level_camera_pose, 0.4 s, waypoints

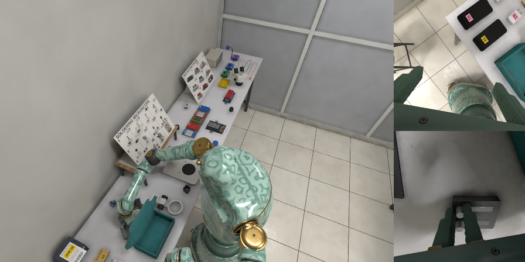R -391 1412 530, -13 98 -12, 70 1 -72, 14. L -102 1151 213, -28 96 -9, -29 1 96, 110. Base. Camera 1443, 1 75 67, 100 -1 0
R402853382487598488570501428014 L474788303472596491471501596110 B500500500

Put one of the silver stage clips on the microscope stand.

R402852382487598488570501428000 L474787303
